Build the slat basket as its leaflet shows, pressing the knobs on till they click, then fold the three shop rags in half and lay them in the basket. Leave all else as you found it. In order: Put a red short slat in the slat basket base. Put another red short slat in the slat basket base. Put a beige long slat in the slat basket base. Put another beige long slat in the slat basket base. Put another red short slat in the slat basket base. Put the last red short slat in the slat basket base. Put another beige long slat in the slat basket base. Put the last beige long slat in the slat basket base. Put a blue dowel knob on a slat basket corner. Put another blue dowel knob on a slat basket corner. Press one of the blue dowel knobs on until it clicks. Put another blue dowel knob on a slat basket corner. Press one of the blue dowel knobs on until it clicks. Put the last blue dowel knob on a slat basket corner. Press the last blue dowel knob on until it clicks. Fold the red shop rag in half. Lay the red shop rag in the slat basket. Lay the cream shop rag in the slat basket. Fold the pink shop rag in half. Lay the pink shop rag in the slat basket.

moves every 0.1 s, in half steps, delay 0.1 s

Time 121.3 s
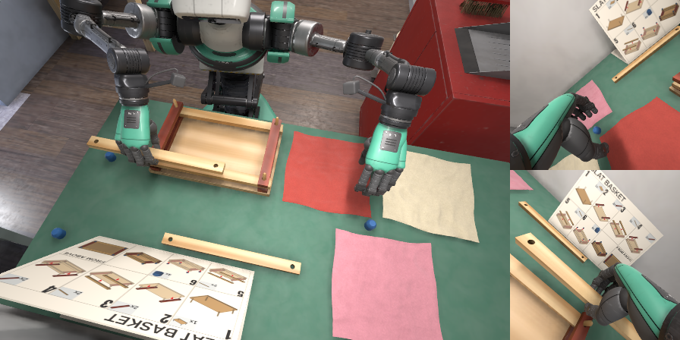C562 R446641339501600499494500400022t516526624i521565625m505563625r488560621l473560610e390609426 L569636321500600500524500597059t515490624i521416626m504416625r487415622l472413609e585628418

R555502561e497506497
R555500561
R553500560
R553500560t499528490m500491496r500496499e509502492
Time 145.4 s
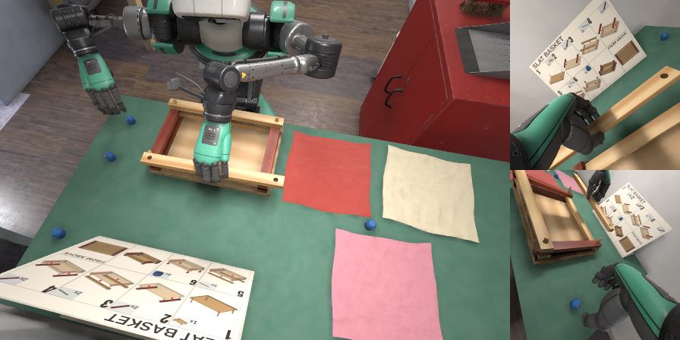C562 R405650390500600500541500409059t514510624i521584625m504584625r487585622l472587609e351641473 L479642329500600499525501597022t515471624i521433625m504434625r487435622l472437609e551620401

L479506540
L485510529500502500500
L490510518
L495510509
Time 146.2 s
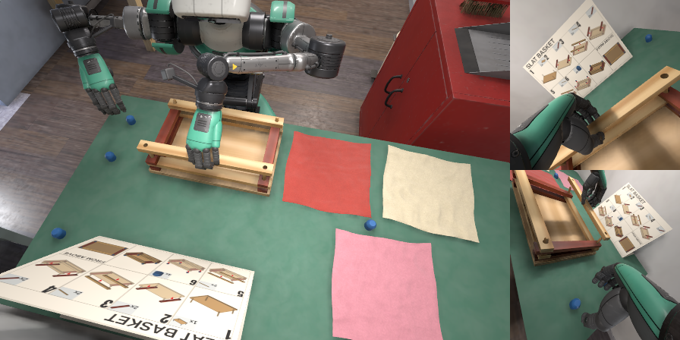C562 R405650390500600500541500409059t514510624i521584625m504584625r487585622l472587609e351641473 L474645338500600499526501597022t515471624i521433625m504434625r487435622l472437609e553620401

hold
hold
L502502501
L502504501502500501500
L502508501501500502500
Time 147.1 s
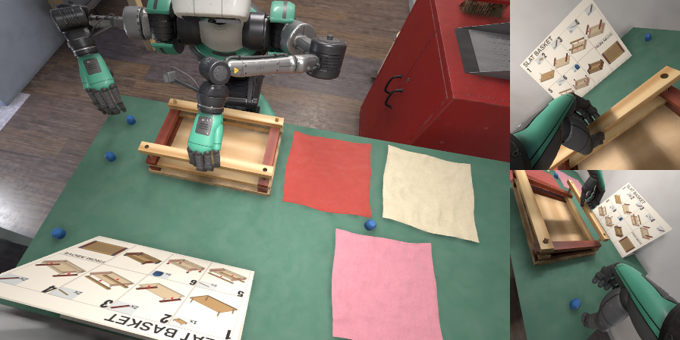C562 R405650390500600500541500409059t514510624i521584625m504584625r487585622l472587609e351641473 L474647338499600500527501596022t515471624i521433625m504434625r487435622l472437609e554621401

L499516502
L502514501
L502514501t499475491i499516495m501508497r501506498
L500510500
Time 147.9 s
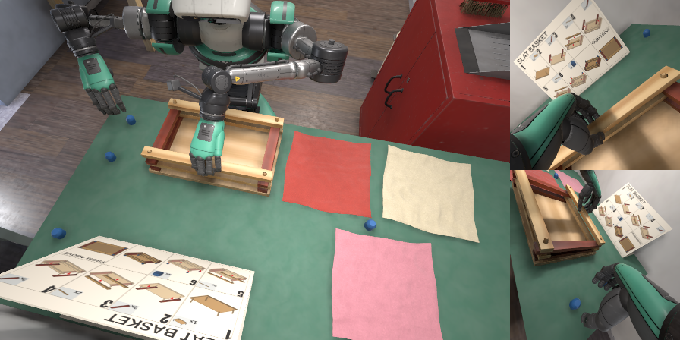C562 R405650390500600500541500409059t514510624i521584625m504584625r487585622l472587609e351641473 L474653338499600500527501596022t515471624i521434625m504434625r488435622l472437609e556624401

L499500502
L499504502
L500508500
L502512501
L502510501
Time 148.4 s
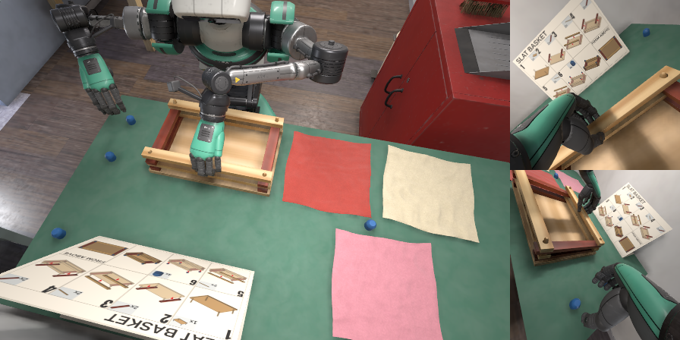C562 R405650390500600500541500409059t514510624i521584625m504584625r487585622l472587609e351641473 L474654338499600500527501596022t515471624i521434625m504434625r488435622l472437609e556624401

L499506502
L499502502
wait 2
Lt499487496i500508498m500504499r500502499
Lt499500500i500501500m500501500r500501500
Lt500501500i500499500m500499500r500499500l500499500
Lt500501500i500498500m500498500r500498500l500498500
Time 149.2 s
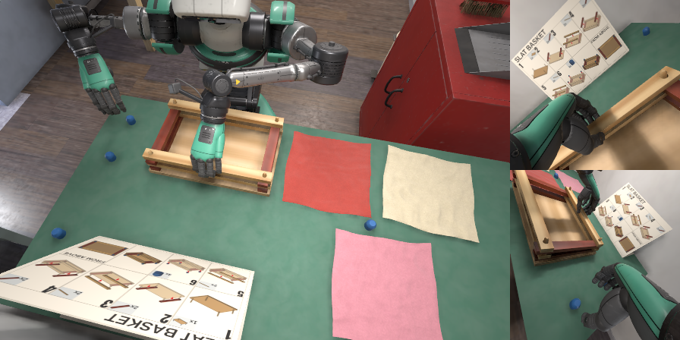C562 R405650390500600500541500409059t514510624i521584625m504584625r487585622l472587609e351641473 L474655338498600499527501596024t515472624i521433625m504434625r488435621l472437609e556625401

Lt500501500i500498500m500498500r500497500l500497500
Lt500502500i500498500m500497500r500497500l500496500
Lt500508500i500493500m500493500r500493500l500489500
Lt500507500i500494500m500495500l500489500
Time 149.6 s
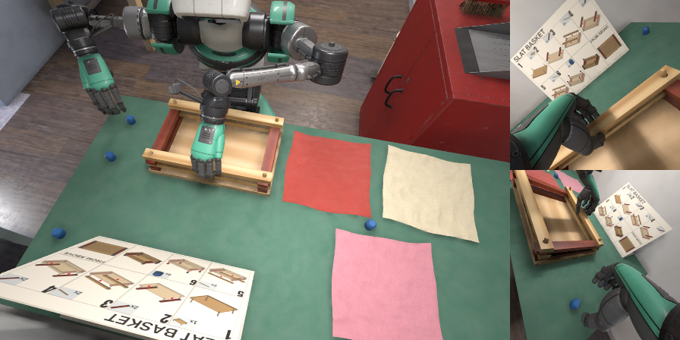C562 R405650390500600500541500409059t514510624i521584625m504584625r487585622l472587609e351641473 L474656338499600500527501596028t515474624i521430625m504431625r488432622l472434609e556625401

Li500497500r500495500
Lr500498500
hold
hold
L500494500
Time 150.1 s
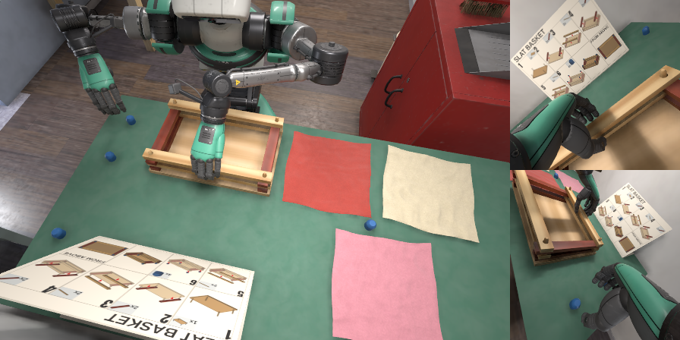C562 R405650390500600500541500409059t514510624i521584625m504584625r487585622l472587609e351641473 L474656338499600500527501596040t515481624i521425626m504426625r488425622l472423609e556625401

L500486500e498486501
L500476500
L502466501
L504458499
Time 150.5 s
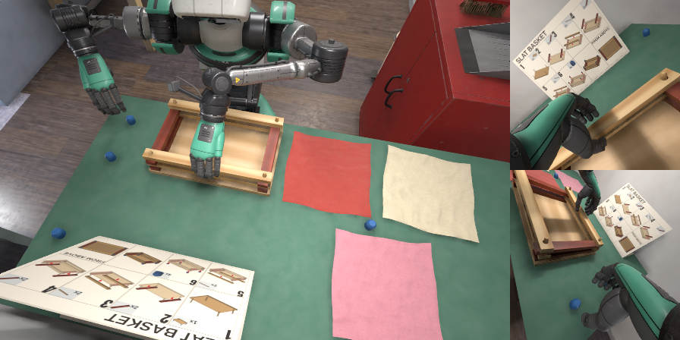C562 R405650390500600500541500409059t514510624i521584625m504584625r487585622l472587609e351641473 L474653338499600500527501596040t515481624i521426626m504426625r488425622l472423609e556623401

L511452499500498500500
L526458496500496500500
L543466490500496500500
L564476482500492500500
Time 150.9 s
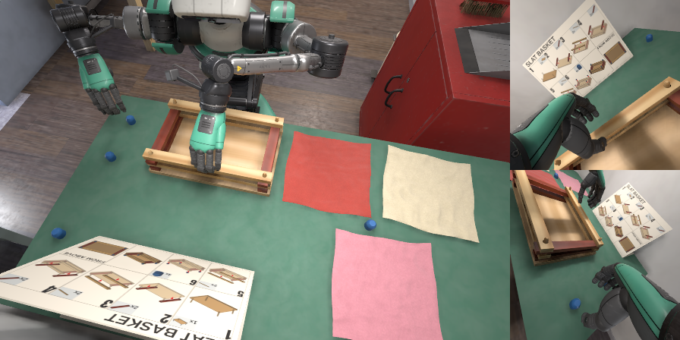C562 R405650390500600500541500409059t514510624i521584625m504584625r487585622l472587609e351641473 L476644338499600500526501597040t515481624i521426626m504426625r488425622l472423609e556620402

L577484480500492500500e539496516
L586492478501490498500
L589492477501490498500
L591496478500490500500
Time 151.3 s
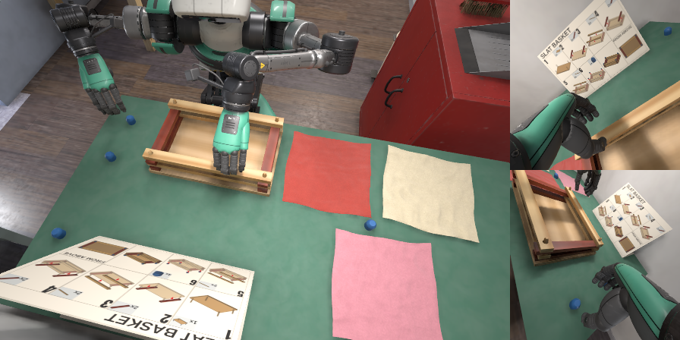C562 R405650390500600500541500409059t514510624i521584625m504584625r487585622l472587609e351641473 L491640334499600500520501598040t515481624i521426626m504426625r488425622l472423609e563620405

L593494476500490500500
L592494478501490498500
L591492478501490498500e531502520
L591494478501490498500
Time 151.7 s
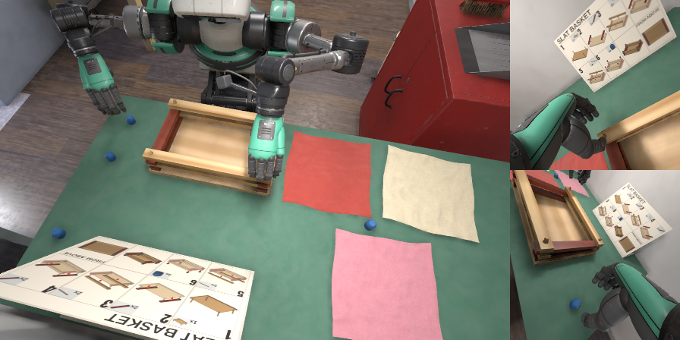C562 R405650390500600500541500409059t514510624i521584625m504584625r487585622l472587609e351641473 L511640329499600500513500599040t515481624i521426626m504426625r488425622l472423609e572623409

L591494476500490500500t500501500i500499500m500498500r500498500l500498500
L591496476500490500500
L589498475498490499500t500502500i500498500m500497500r500498500l500498500
L585504476499490498500t500503500i500497500r500498500l501498500
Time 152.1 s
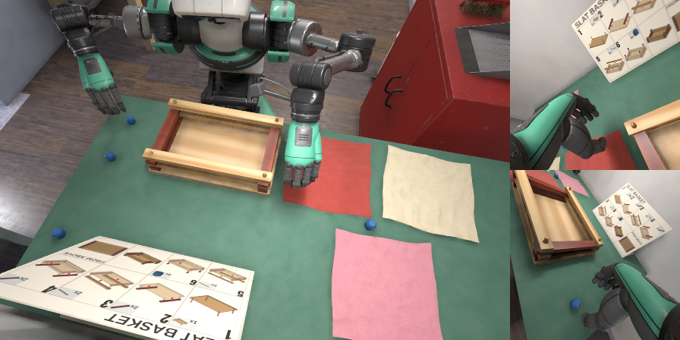C562 R405650390500600500541500409059t514510624i521584625m504584625r487585622l472587609e351641473 L530639324499600500506500600042t515481624i521425626m504425625r487424622l472422609e577624412

L583510475501490498500m500498500e514504510
L579518474500490500500t500503500i500497500m500497500r500497500l500497500
L578520472500490500500m500498500
L578524472500492500500t500504500i500497500m500497500r500497500l500497500
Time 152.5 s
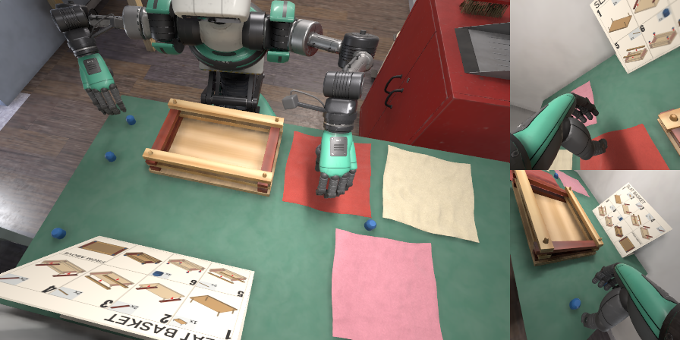C562 R405650390500600500541500409059t514510624i521584625m504584625r487585622l472587609e351641473 L547641319500600500499500600047t515484624i521422626m504422625r487422622l473419609e580626414

L575524473498492499500t500503500
L575526473498492499500t500504500i500497500m500497500r500497500l500497500
L575524473500490500500t500502500
L575524473500490500500t500503500i500497500m500497500r500497500l500497500e494502492
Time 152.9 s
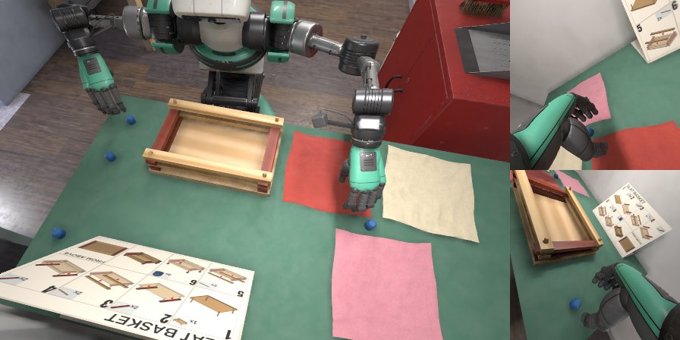C562 R405650390500600500541500409059t514510624i521584625m504584625r487585622l472587609e351641473 L563646313500600500493500600054t515488624i521419626m504419625r487418622l472416609e581629414

L573524472499492498500
L564520476499494498500
L551516482500494500500r500499500
L537510488
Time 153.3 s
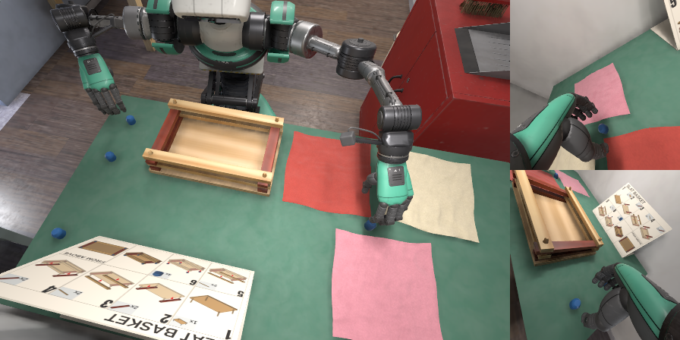C562 R405650390500600500541500409059t514510624i521584625m504584625r487585622l472587609e351641473 L578651307500600500487500599059t514490624i521416626m504416625r487416622l472413609e579630411

L523506492498496499500
L512502495
L504500499
hold
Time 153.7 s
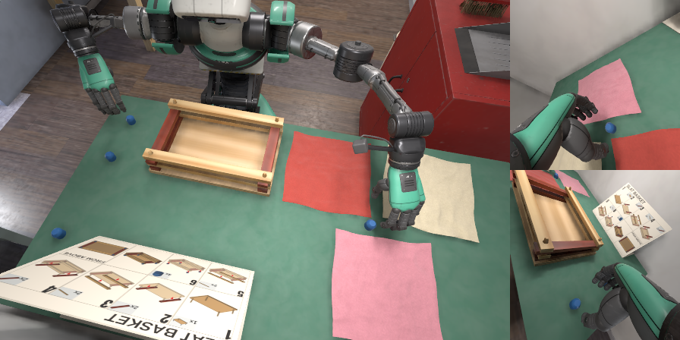C562 R405650390500600500541500409059t514510624i521584625m504584625r487585622l472587609e351641473 L584653305500600500484500599060t515491624i521416626m504416625r487415622l472413609e577631410

hold
hold
Rt501497500i500504500m500502500r500499500
Rt500491501i501511501m501507501r500485495l501492501
Rt500484500i501514501m502515501r501464479l504470495
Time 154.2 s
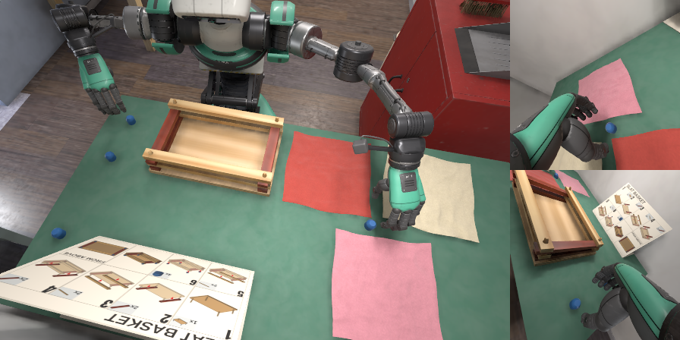C562 R405650390500600500541500409062t515508624i521586626m504585625r487584622l472587609e351641473 L584653305500600499484501599060t515491624i521416626m504416625r487415622l472413609e577631410

Rt500482499i502517499m502518500r502459455l507453473
Rt501487498m502515499r503474452l505463455
Rm501508499r501491471l502484458
hold
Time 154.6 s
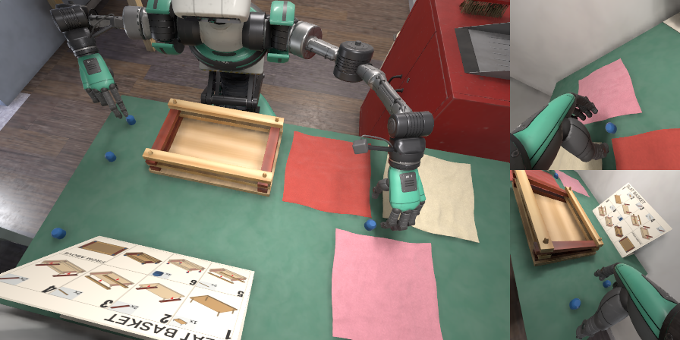C562 R405650390500600500541500409096t515489623i523604625m506605626r490540573l479538574e351641473 L584653305500600499484501599060t515491624i521416626m504416625r487415622l472413609e577631410

Rr500500498l500500495
Rt500502501i500499500m500498500r500501496l501501498
R500500500t500507502i500497501m500497500l501501498
R500502500t500502501i500499500m500498500
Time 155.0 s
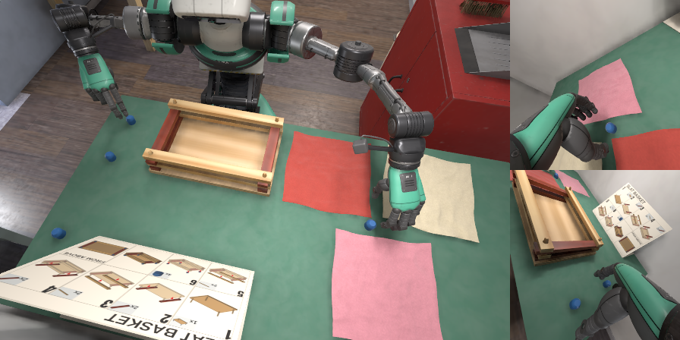C562 R405650390500600500541500409096t515489623i523601626m506605625r490540567l479539561e351641473 L584653305500600499484501599060t515491624i521416626m504416625r487415622l472413609e577631410

R499508502t500502501l500500499
R499512502t500508502i500499500m500496500r500500498l500500499
R499512502t500502500i501503499m500498500r501500500l500499500
R500514500t500503500i501502499m500495500
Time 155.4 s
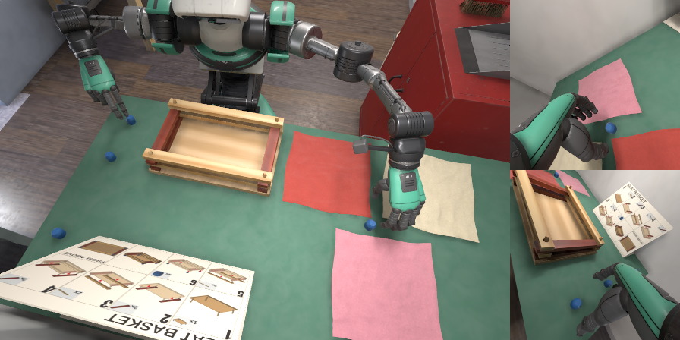C562 R405651390500600500541500409089t515495625i523596627m506602625r490540565l479539559e351642473 L584653305500600499484501599060t515491624i521416626m504416625r487415622l472413609e577631410

R500514500i501503498m500495500r500500501l500500501
R499514502t499502499i500500498
R499512502t499503500i500497498m500495500
R499514502t500504500i500496498m500495500
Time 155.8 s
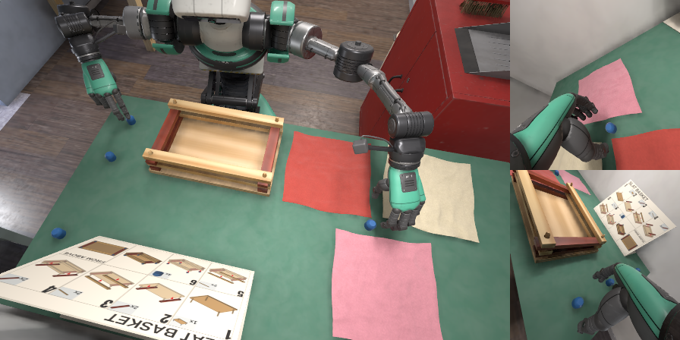C562 R405655390500600500541500409084t515497625i524595627m506596625r490540566l478539560e351642475 L584653305500600499484501599060t515491624i521416626m504416625r487415622l472413609e577631410

R500514500t500505500i500498499m500495500
R500514500t500506500i500495500m500495500
R500514500501498498500t500504500i500495500m500495500
R499514502t500504500i500495500m500495500
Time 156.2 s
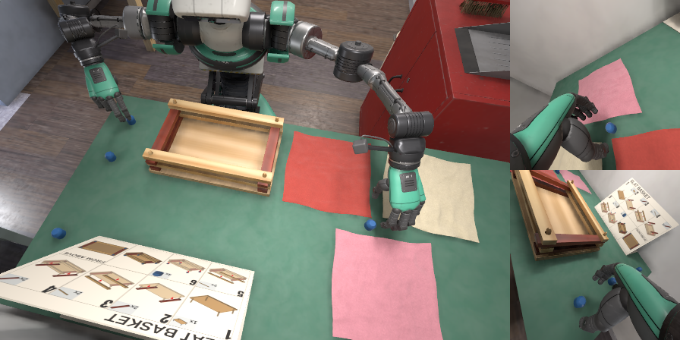C562 R405658390500600500541500409072t515503625i523590625m506590625r490540566l478539560e351643476 L584653305500600499484501599060t515491624i521416626m504416625r487415622l472413609e577631410

R499514502t500504500i500495500m500495500
R499514502t500506500i500495500m500495500
R500514500t500504500i500495500m500495500
R500514500t500505500i500495500m500495500
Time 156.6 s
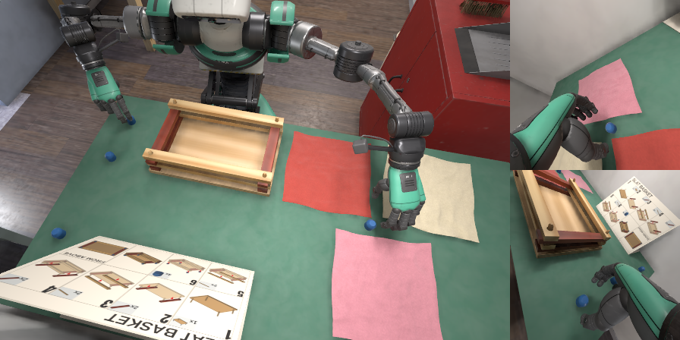C562 R405661390501600500542500409060t515509625i523584625m506584625r490540566l478539560e351644477 L584653305500600499484501599060t515491624i521416626m504416625r487415622l472413609e577631410

R499514502i500495500m500495500
R499512502t500504500i500496500m500496500
R500514500t500504500
R500516500t500504500
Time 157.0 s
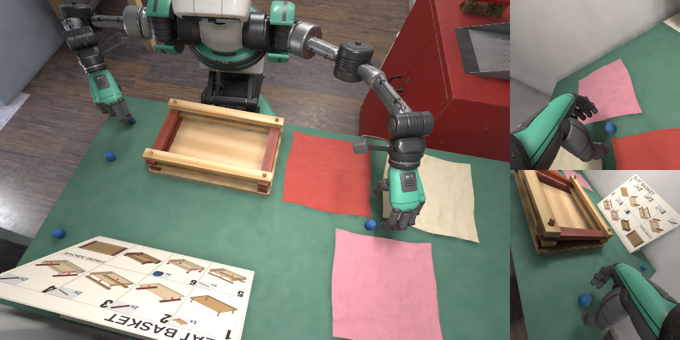C562 R404664390501600500542500409050t515513625i523578625m506578625r490540566l478539560e351645478 L584653305500600499484501599060t515491624i521416626m504416625r487415622l472413609e577631410

R499520502t500507499i500496500m500496499r500500499l501500499
R499520502t500501500i500499500m500499500r500499500
R500520500r500499500
R500520500i500502500m500502500r500500501
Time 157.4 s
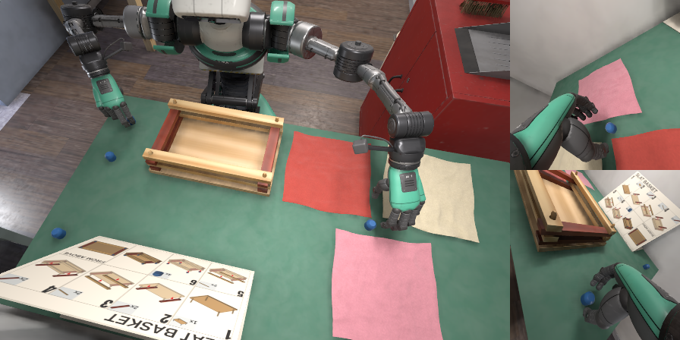C562 R404668390501600500542500409043t515518624i523576625m506576625r490540566l479539559e351646480 L584653305500600499484501599060t515491624i521416626m504416625r487415622l472413609e577631410

R500516500r500501500
R499508502
R499504502
hold
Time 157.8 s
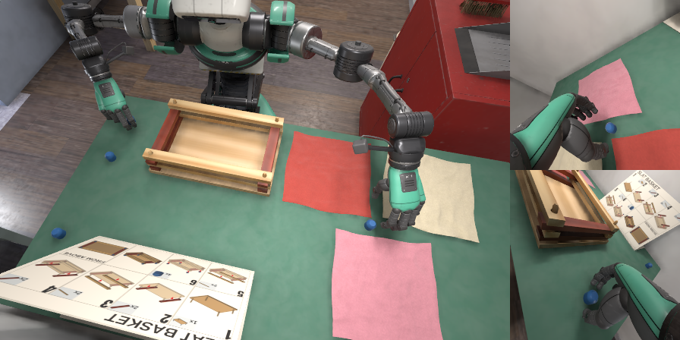C562 R404671390501600500542500409046t515516625i523577625m506577625r490540566l479539559e351646481 L584653305500600499484501599060t515491624i521416626m504416625r487415622l472413609e577631410

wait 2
Rt500506500i500495500m500496500
hold
Ri500495500m500496500
Rt500505500i500495500m500496500
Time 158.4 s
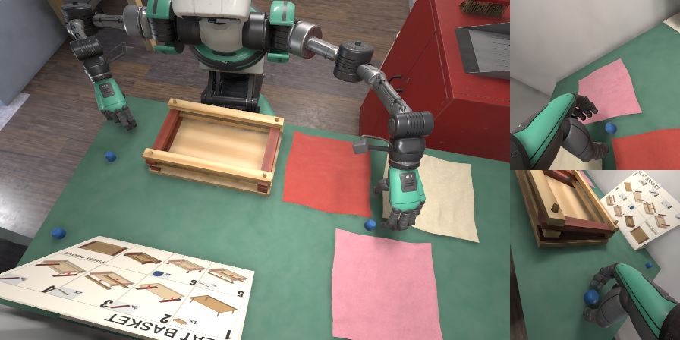C562 R404671390501600500542500409039t515520625i523574625m506575625r490540566l479539559e351646481 L584653305500600499484501599060t515491624i521416626m504416625r487415622l472413609e577631410

Rt500504500i500495500m500496500
Rt500505500i500495500m500496500
Rt500505500i500495500m500496500
Rt500505500i500495500m500496500
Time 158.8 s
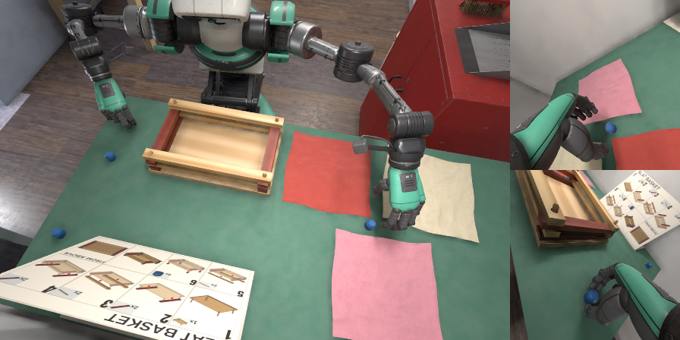C562 R404671390501600500542500409029t515525625i523568625m506570625r490540566l479539559e351646481 L584653305500600499484501599060t515491624i521416626m504416625r487415622l472413609e577631410

Rt500505500i500495500m500496500
Rt500500499i500499500m500496501
Rm500496500
Rm500495500
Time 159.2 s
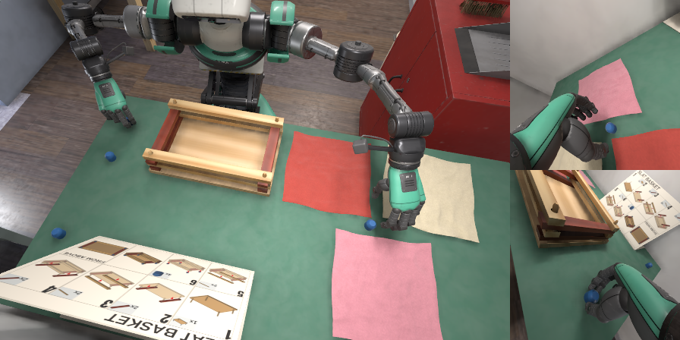C562 R404671390501600500542500409021t515529625i524564626m506565625r490540566l479539559e351646481 L584653305500600499484501599060t515491624i521416626m504416625r487415622l472413609e577631410

Rt501509498i500495498m500497498
Rt502524493i499488497m500491496r500500497l500500498
Rt503531488i498485495m500488494
Rt503529489r500500497l500500497
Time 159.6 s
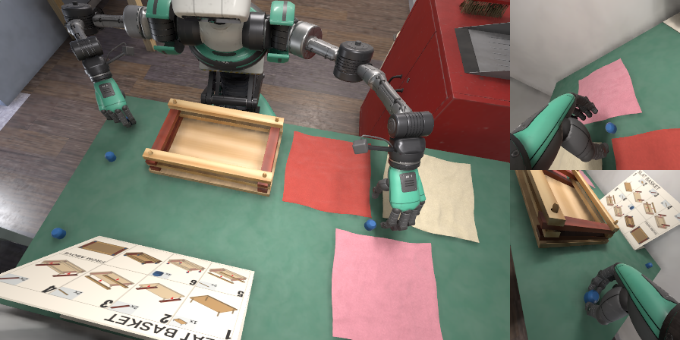C562 R404671390501600500542500409018t515530624i524563625m506563625r490540566l479539559e351646481 L584653305500600499484501599060t515491624i521416626m504416625r487415622l472413609e577631410

Ri497485494m499487494r500500497
Rr500500497l501501498
Rr500500497l501501498
hold
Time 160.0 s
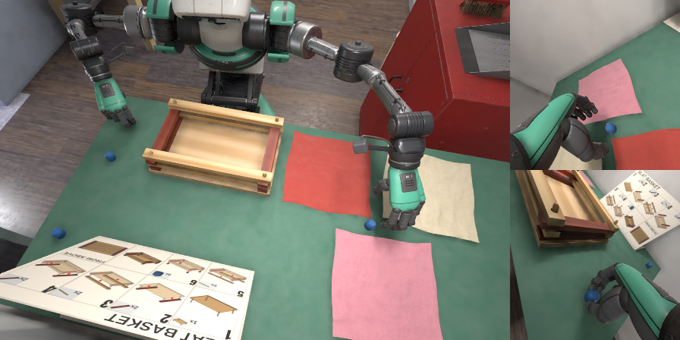C562 R404671390501600500542500409017t515531624i524563625m506563625r490540561l479539556e351646481 L584653305500600499484501599060t515491624i521416626m504416625r487415622l472413609e577631410

Rr500500497l500500498
R500496500
R500492500r500501497l500500498
R500486500
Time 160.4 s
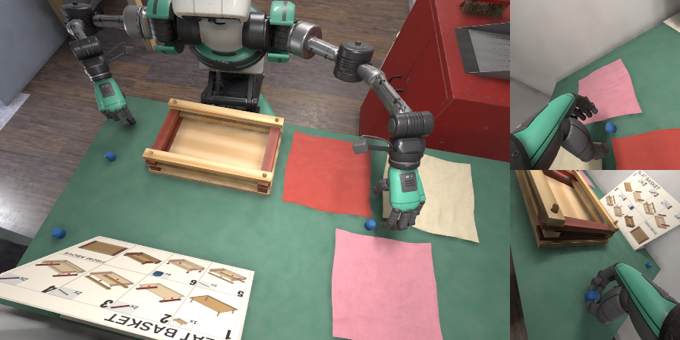C562 R404671390501600500542500409017t515531624i524563625m506563625r491540558l479540553e351646481 L584653305500600499484501599060t515491624i521416626m504416625r487415622l472413609e577631410

R502480501
R504470501r499501499l500501499
R508460500
R513452500
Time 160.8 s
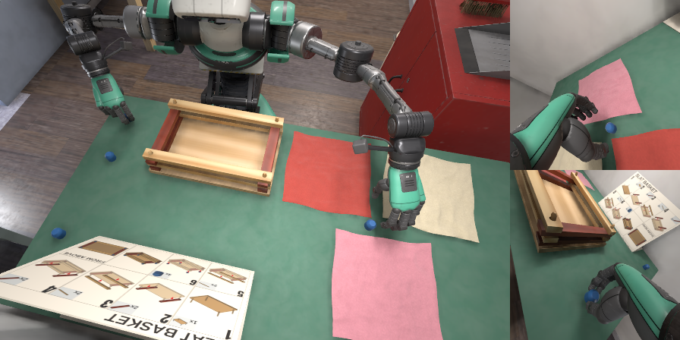C562 R405666390501600500542500409017t515531624i524563625m506563625r490541556l479541551e351645479 L584653305500600499484501599060t515491624i521416626m504416625r487415622l472413609e577631410

R519446500r500502499l500501500
R523442501
R529440502
R533440502500502500500e507472462
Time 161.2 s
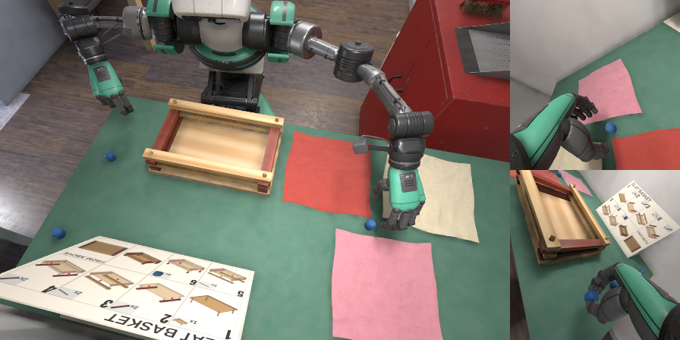C562 R409655390501600500542500409017t515531624i524563625m506563625r490543556l478542551e351643474 L584653305500600499484501599060t515491624i521416626m504416625r487415622l472413609e577631410

R539446502500504500500e510468461
R543456503500508500500e512466462
R547468502500514500500
R554478502500520500500
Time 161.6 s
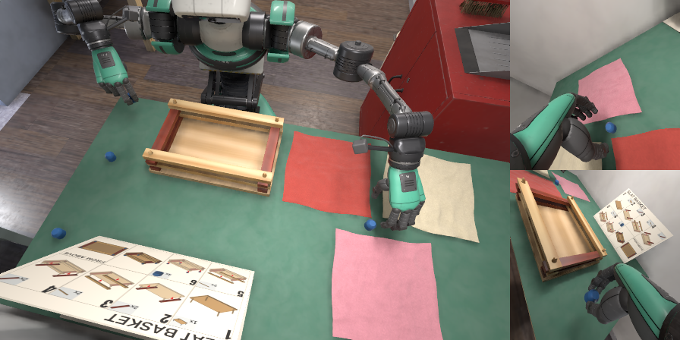C562 R417644391501600500538500407017t515531624i524563625m506563625r490543556l478542551e352637466 L584653305500600500484500599060t515491624i521416626m504416625r487415622l472413609e577631410

R561488506500522500500
R565496507500526500500
R567500506499526502500t504532487i497482494m500486494
R563502505499526502500t505535484i497480493m499484493e529458452
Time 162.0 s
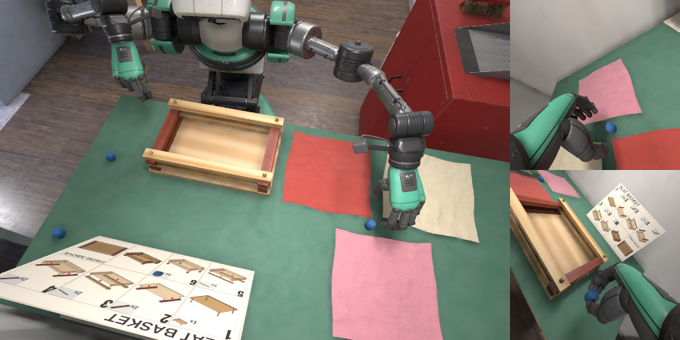C562 R430642392501600500522500402017t515531624i524563625m506563625r490543556l478542551e356630457 L584653305500600499484501599060t515491624i521416626m504416625r487415622l472413609e577631410

R561502504500526500500t506538481i497478491m499482491e532456456
R553504504500524500500
R543506505500518500500i495478490
R530510503500512500500t504532485i493481492m501482492
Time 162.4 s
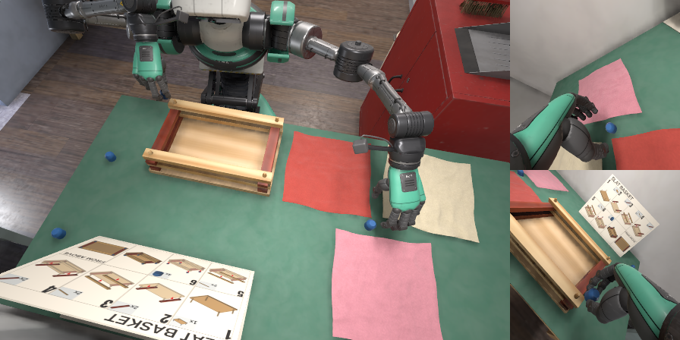C562 R442643393501600500504500400013t516534623i528561625m505563625r490543556l478542551e363622447 L584653305500600499484501599060t515491624i521416626m504416625r487415622l472413609e577631410

R518510501500508500500t502525490i493485494m501486494l500500499
R510508501t502524491
R504506501
Rt503525490
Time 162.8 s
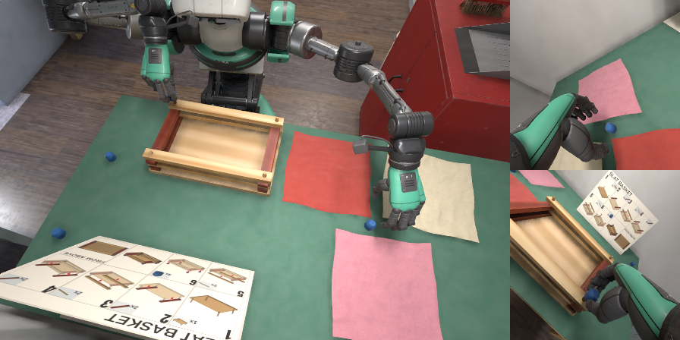C562 R446645393501600501500501400015t516532624i526561625m506563626r490543555l478542550e366619443 L584653305500600499484501599060t515491624i521416626m504416625r487415622l472413609e577631410

hold
R499500502
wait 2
R499500502
R499504502
